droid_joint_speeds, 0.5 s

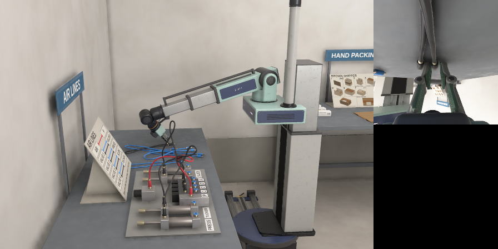R joints -8 75 135 135 -17 -112 -25, 622 15 842, -55 -34 -76, 53 -85 0, 17. Torso joints 718. Base. Camera 632 2211 1591, -5 -96 -28, -100 6 -1

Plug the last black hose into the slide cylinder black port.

[0.00, 0.00, 0.000, 0.000, 0.00, 0.00, 0.00, 0.99, 0.000, 0.000, 0.000, 0.000]
